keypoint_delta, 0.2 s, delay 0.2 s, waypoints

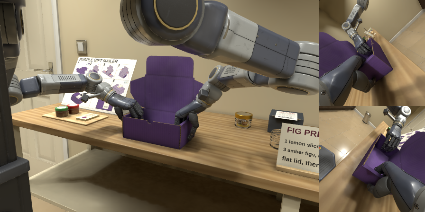R 100 303 802, 4 100 -2, -88 4 47, 10, tips 15 36 122, 21 60 124, 5 61 124, -13 61 121, -27 63 109. L -99 299 903, 37 93 0, -84 33 43, 10, tips 14 -37 121, 20 -61 124, 4 -62 124, -13 -63 122, -28 -69 109. Base. Camera 329, 0 23 97, 100 -2 0

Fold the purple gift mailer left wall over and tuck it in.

R500501500505500497496501501t500497500i500503500m500502500r500503500l500504500 L500502500482507510519492491t501513503i500489501m500493501r500493500l500496500 B500500500
